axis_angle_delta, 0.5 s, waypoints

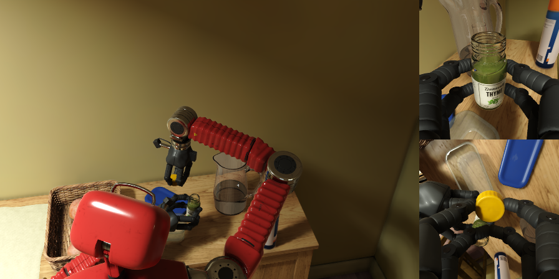R 531 -219 229, 4 9 -100, 83 -56 -2, 30, tips 19 -21 146, 18 24 146, -18 5 140, -18 -5 140. L 481 -256 135, 40 -88 -24, -91 -38 -14, 33, tips 18 24 145, 18 -25 146, -18 -25 146, -18 26 146. Camera -652 -38 1333, 76 -18 -62, -23 -97 0

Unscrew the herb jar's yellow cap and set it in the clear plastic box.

right position: -1.1 4.9 -6.5; rotation: 0.23 0.14 -0.96 36.2; gripper: 1.5; thumb: 0.0 3.7 -2.0; index: 0.0 -5.1 -3.3; middle: 0.0 -2.8 -2.1; ring: 0.0 2.8 -2.1
left position: -2.0 -9.6 -4.8; rotation: -0.54 0.68 -0.50 2.3; gripper: 1.9; thumb: 0.0 -3.2 -1.6; index: 0.0 4.6 -2.7; middle: 0.0 4.6 -2.8; ring: 0.0 -4.8 -2.8
